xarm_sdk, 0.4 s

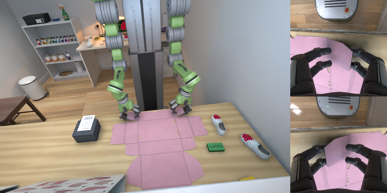R 375 -135 13, 0 22 -98, 0 98 22, 33, tips 18 -25 131, 18 24 131, -18 24 131, -18 -25 130. L 373 163 13, 0 -22 -98, -1 98 -22, 33, tips 18 25 130, 18 -24 130, -18 -24 130, -18 24 130. Base. Camera 983 -28 683, -77 -1 -64, 6 99 -9
right.set_servo_cartesian([374.7, -134.9, 13.2, 167.2, -0.1, -180.0])
right.set_gripper_position(223)
right.move_thumb(18.4, -25.0, 130.5)
right.move_index(18.4, 24.1, 130.5)
right.move_middle(-18.4, 24.1, 130.5)
right.move_ring(-18.4, -25.0, 130.4)
left.set_servo_cartesian([373.3, 162.7, 13.1, -167.2, 0.0, -179.6])
left.set_gripper_position(224)
left.move_thumb(18.4, 24.9, 130.1)
left.move_index(18.4, -24.3, 130.2)
left.move_middle(-18.4, -24.3, 130.2)
left.move_ring(-18.4, 24.2, 130.5)
base.move(0.0, 0.0, 0.0)

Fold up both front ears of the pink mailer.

right.set_servo_cartesian([375.0, -125.1, 24.0, 166.9, 0.0, -180.0])
right.set_gripper_position(232)
right.move_thumb(18.4, -25.9, 130.5)
right.move_index(18.4, 25.2, 130.8)
right.move_middle(-18.4, 25.2, 130.8)
right.move_ring(-18.4, -25.8, 130.6)
left.set_servo_cartesian([373.4, 152.9, 24.0, -166.4, -0.1, -179.7])
left.set_gripper_position(232)
left.move_thumb(18.4, 25.3, 130.3)
left.move_index(18.4, -25.5, 130.5)
left.move_middle(-18.4, -25.5, 130.5)
left.move_ring(-18.4, 25.1, 130.7)
base.move(-0.1, 0.0, 0.0)
